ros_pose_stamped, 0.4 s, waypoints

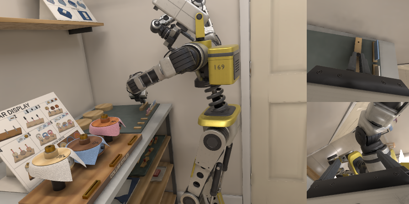R 175 -161 393, -72 -24 -64, -69 19 70, 110. L 534 -202 55, 15 -69 -71, -98 -20 -1, 10. Base. Camera -328 1139 467, 49 -84 -26, -87 -47 -11
right_pose: {position: {x: 0.1746, y: -0.1612, z: 0.3926}, orientation: {x: 0.613, y: -0.668, z: -0.171, w: 0.385}}
right_gripper: {position: 0.1100}
left_pose: {position: {x: 0.5335, y: -0.2015, z: 0.0547}, orientation: {x: 0.716, y: -0.583, z: 0.299, w: 0.240}}
left_gripper: {position: 0.0102}
base: {forward: 0.0000, left: 0.0000, turn_left: 0.000}

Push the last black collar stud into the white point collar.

right_pose: {position: {x: 0.1748, y: -0.1612, z: 0.3927}, orientation: {x: 0.610, y: -0.671, z: -0.173, w: 0.384}}
left_pose: {position: {x: 0.5144, y: -0.1545, z: 0.1026}, orientation: {x: 0.702, y: -0.623, z: 0.271, w: 0.215}}
left_gripper: {position: 0.0000}
